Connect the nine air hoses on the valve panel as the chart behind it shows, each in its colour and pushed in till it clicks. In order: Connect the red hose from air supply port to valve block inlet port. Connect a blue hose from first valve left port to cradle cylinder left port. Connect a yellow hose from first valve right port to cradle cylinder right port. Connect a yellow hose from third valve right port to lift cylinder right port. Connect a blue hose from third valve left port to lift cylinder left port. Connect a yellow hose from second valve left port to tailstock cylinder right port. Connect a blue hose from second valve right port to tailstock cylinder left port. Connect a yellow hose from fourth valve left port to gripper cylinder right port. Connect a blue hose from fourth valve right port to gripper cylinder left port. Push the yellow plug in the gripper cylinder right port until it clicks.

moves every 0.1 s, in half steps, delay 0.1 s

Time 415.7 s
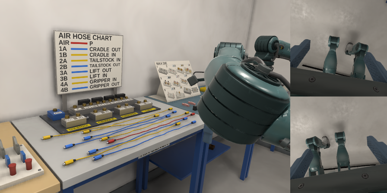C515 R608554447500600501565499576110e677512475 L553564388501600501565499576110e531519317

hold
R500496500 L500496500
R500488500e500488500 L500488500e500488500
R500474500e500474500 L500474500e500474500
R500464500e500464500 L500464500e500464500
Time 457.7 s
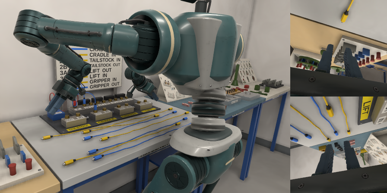C515 R519579530556566550435497576023e534500544 L409578449451575456570504429023e422500409

R515556506505498491500 L489560491491506505500
R510544503502498496500 L495548495
R504530500 L498530498500500500500
L500514498e501502508
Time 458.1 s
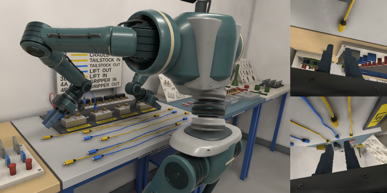C515 R523591532561556555433500574023e530510541 L407591446445568452566500425023e423507415

R500504500 L500504500500500500500
hold
hold
R498510502500502500500 L500512502500502500500
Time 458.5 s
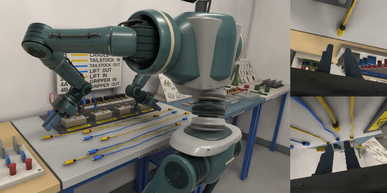C515 R523593532561557556433500574023e530511540 L407592446445568452566500425023e423507416

R498522504500504500500 L498522504e502524502
R498530504500504500500 L498530504500502500500e502532498
R496532503500504500500 L498532500500504500500e502526498
R498528502 L498530500
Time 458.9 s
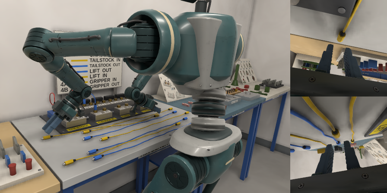C515 R522597532562556554434500575023e529515540 L406597446445568452565500424023e423512416

R500524502 L500524500
R500518500 L500518500
R500510500 L500512500
R500506500
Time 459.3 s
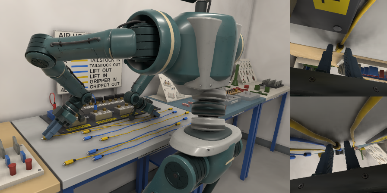C515 R522602533563556553435500576022e529519538 L406602446444568453564500423023e424515417

L500502502
R500506500498500502478 L500502502500500500477
hold
hold
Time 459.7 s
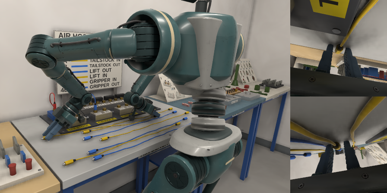C515 R522602533563556554435500576021e529519538 L406602446444568453564499423019e424515418

R502506496
hold
hold
R502492496 L498488502
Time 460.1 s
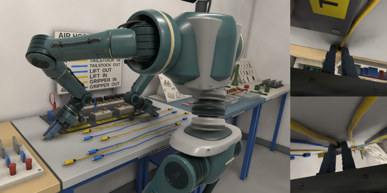C515 R522602533562556554435499576013e529519538 L406603446444568453564500423012e424516418

R500474496e503476508 L500470502502500498500
R494444497495502507500e506448517 L505440505508494497500
R488424497492504515500 L509420509517490496500
R482420496489506521500 L512416518523486493500
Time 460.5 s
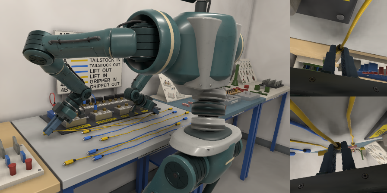C515 R521596533561559552435499576013e530513540 L407596447445570454565501424012e423511415

R476426495487508525500 L517422524527484491500
R468432494485508526500 L521428529529484490500
R460434497485508526500 L524430533531484490500e502470466
R454438498485508526500 L528434538531482490500e503470478
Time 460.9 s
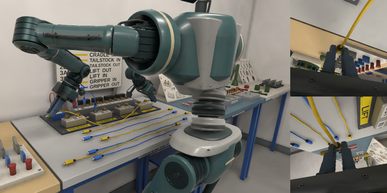C515 R516579532551574543440495580013e538498547 L411578452455582464574511433012e422503405

R448444498485508526500 L533440542529482490500
R441448501487508527500 L535446547529482491500
R435452502487506527500 L536452551529484491500
R429458503484506528500e510480501 L540458553529484490500
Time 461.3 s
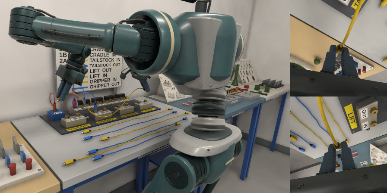C515 R504566532536588532446492584013e545490550 L418564461465592479583520448012e423498401

R425464505484508528500 L542462555531484490500
R423468507486508529500 L543468558531484490500
R421474506487506527500 L543476560531482490500
R418482508487506527500 L543482560531482490500e500496516
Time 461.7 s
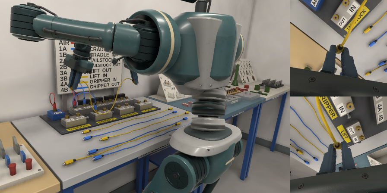C515 R488557533518596520453491587013e546487551 L427556474474597498590523464012e423496403

R416488508484508528500 L541488557529484490500e500496516
R416492508484508528500 L541494559531484490500
R418498508486506529500 L539500559531484490500
R420506508486506529500 L538506555531484490500
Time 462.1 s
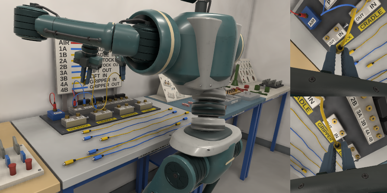C515 R467553535496600507460492591013e542492549 L438553488481596520596522484012e423497408

R422512509486508529500e485524494 L536512555531484490500
R425516507486508529500e487528494 L532518552531484490500
R429520507486506529500e490536497 L528524550531484490500
R435528506484506528500e490538497 L524528547531484490500
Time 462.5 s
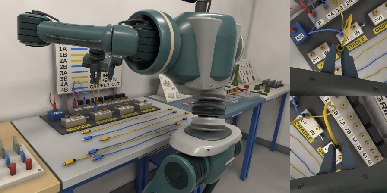C515 R452555537477597499466493594013e539496548 L445556499485591538599517499012e422501410

R441532503484508528500 L523532543531484490500
R447538502486508529500 L517538538531484490500
R451540502486508529500 L513542538529484491500
R456552501489506523500 L510554535525486493500e507550511
